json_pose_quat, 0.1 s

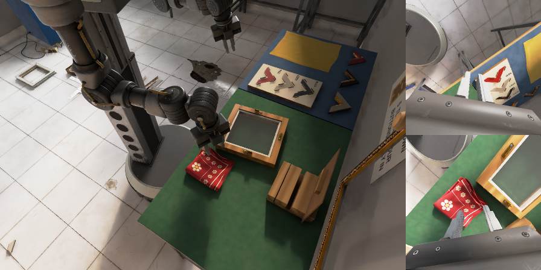R 380 -248 95, 13 3 -99, 72 68 12, 44. L 337 226 151, 21 11 -97, 87 44 24, 16. Base. Camera 480 -647 741, -19 55 -81, 96 26 -5
{"right": {"position": [0.380, -0.248, 0.095], "rotation": [0.053, 0.397, 0.915, 0.042], "gripper": 0.044}, "left": {"position": [0.337, 0.226, 0.151], "rotation": [0.061, 0.520, 0.845, 0.104], "gripper": 0.016}, "base": [0.000, 0.000, 0.000]}

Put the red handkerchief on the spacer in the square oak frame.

{"right": {"position": [0.358, -0.289, 0.091], "rotation": [0.057, 0.276, 0.959, 0.014], "gripper": 0.047}, "left": {"position": [0.337, 0.227, 0.151], "gripper": 0.017}, "base": [0.000, 0.000, 0.001]}
